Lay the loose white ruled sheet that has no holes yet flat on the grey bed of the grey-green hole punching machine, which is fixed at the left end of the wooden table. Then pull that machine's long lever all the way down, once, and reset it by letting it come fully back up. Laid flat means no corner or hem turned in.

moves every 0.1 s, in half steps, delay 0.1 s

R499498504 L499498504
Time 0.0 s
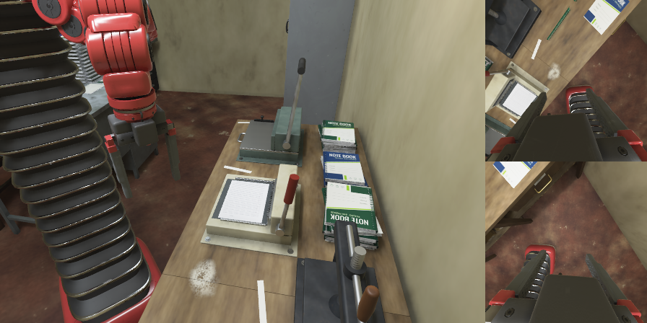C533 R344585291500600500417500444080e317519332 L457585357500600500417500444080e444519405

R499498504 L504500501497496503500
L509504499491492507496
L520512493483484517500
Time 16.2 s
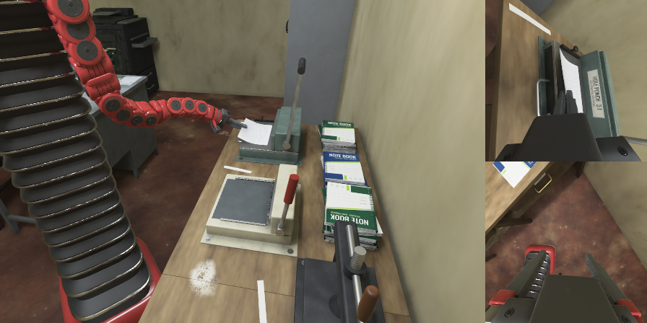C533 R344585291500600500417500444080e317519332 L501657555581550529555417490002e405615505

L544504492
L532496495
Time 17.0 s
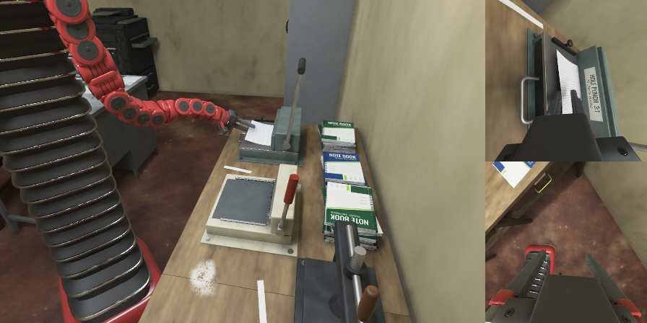C533 R344585291500600500417500444080e317519332 L508657553581550529555417490018e412615505

hold
L493498502
L486496503
L474496507
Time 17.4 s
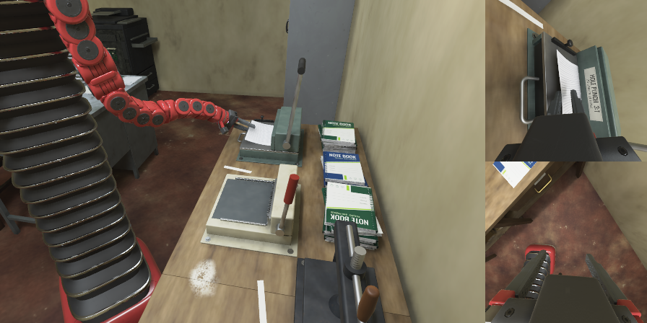C533 R344585291500600500417500444080e317519332 L507657553581550529555417490018e412615505

L461494511
L447494514
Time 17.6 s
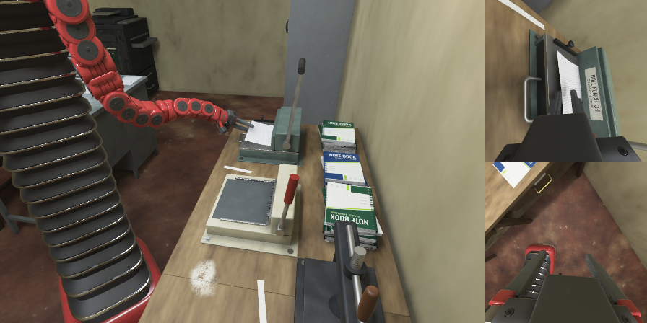C533 R344585291500600500417500444080e317519332 L505657554581551529555417490018e410615505

L438494514
L439496513
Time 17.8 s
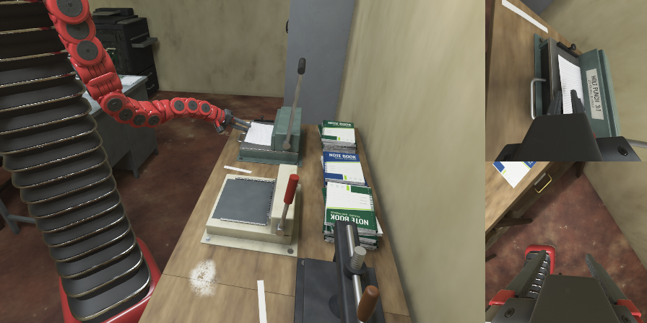C533 R344585291500600500417500444080e317519332 L502656555581550529555417490018e408615505

L445496508
L460496508
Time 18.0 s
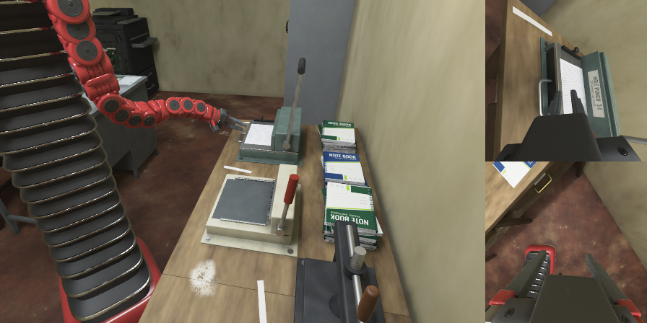C533 R344585291500600500417500444080e317519332 L497656555581550529555417490018e403615505

L472496506
hold
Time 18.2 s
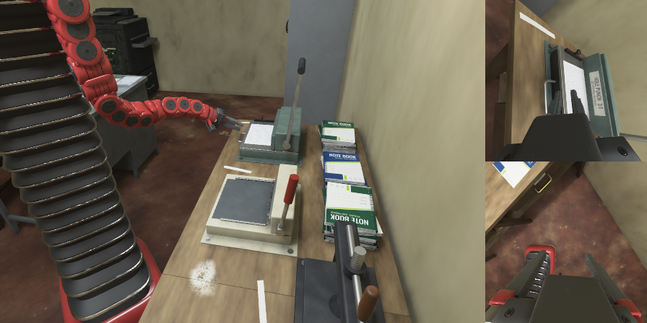C533 R344585291500600500417500444080e317519332 L494656556581550529555417490018e400616505

hold
hold
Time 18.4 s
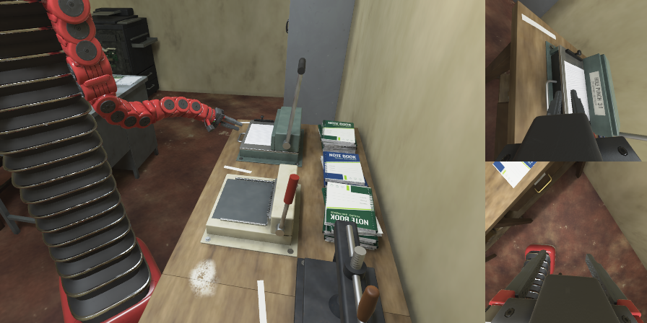C533 R344585291500600500417500444080e317519332 L493656556581550529555417490018e399616506

hold
hold
hold
L497500501
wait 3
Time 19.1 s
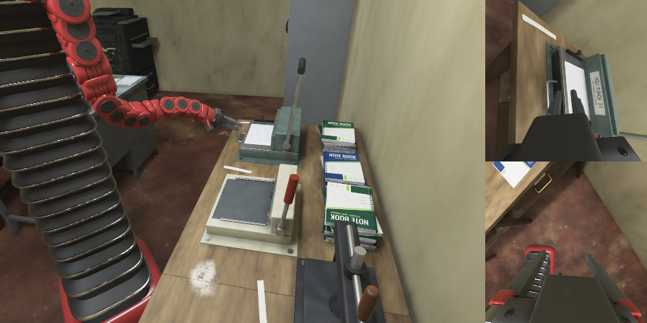C533 R344585291500600500417500444080e317519332 L493656556581550529555417490018e398616506

L504488495504504500503
L513472490513510499509
